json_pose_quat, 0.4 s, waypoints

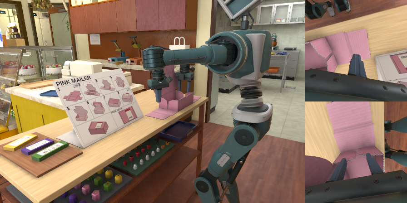R 400 -103 82, 2 1 -100, -100 -3 -2, 53. L 392 216 92, 3 -4 -100, 44 90 -2, 0. Base. Camera -247 1150 430, 56 -77 -29, -81 -58 -2
{"right": {"position": [0.400, -0.103, 0.082], "rotation": [0.008, -0.716, 0.698, -0.004], "gripper": 0.053}, "left": {"position": [0.392, 0.216, 0.092], "rotation": [0.019, 0.224, 0.974, -0.016], "gripper": 0.000}, "base": [0.000, 0.000, 0.000]}

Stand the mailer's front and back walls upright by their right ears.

{"right": {"position": [0.401, -0.105, 0.069], "rotation": [-0.002, -0.715, 0.699, 0.002], "gripper": 0.055}, "left": {"position": [0.393, 0.278, 0.030], "rotation": [-0.001, 0.003, 1.000, 0.002]}}
